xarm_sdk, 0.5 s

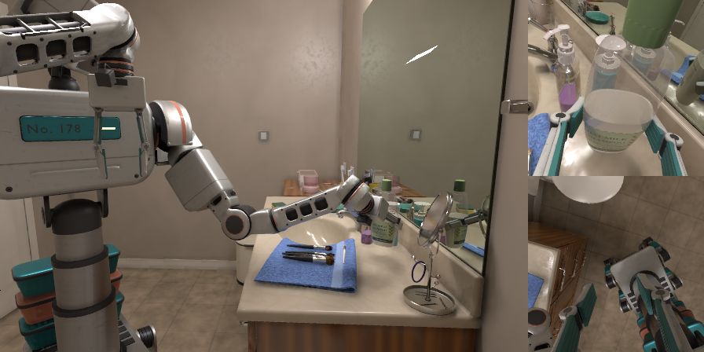R 351 39 349, 0 0 -100, -28 -96 0, 60. L 534 783 119, -6 86 -51, 100 8 0, 79. Camera 1011 -159 428, -74 65 -15, 66 75 -1
right.set_servo_cartesian([351.4, 38.8, 348.7, 179.9, 0.3, -16.3])
right.set_gripper_position(356)
left.set_servo_cartesian([533.9, 783.1, 119.0, 179.9, -59.5, 94.4])
left.set_gripper_position(467)

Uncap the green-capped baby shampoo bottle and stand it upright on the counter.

right.set_servo_cartesian([386.6, 42.3, 345.3, 180.2, -0.1, -31.4])
left.set_servo_cartesian([542.9, 722.6, 170.9, 179.7, -59.8, 71.0])
left.set_gripper_position(413)
